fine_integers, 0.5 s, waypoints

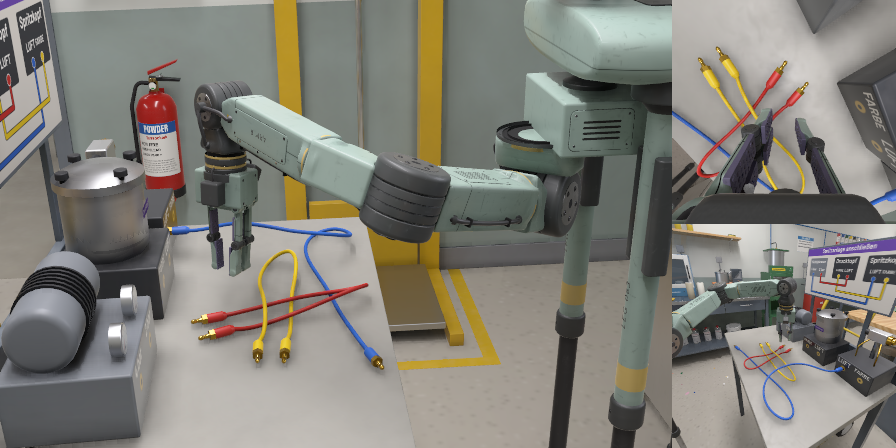R 714 -1 956, 5 7 -100, 87 -50 1, 29. Base. Camera 589 1200 1503, -4 -92 -38, -100 5 -3
71364,-122,95555,-26858,-15480,-1245,2881,0,0,0

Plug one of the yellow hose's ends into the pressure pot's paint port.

67876,8982,93930,-23257,-20264,-1031,2882,-3,1,-2
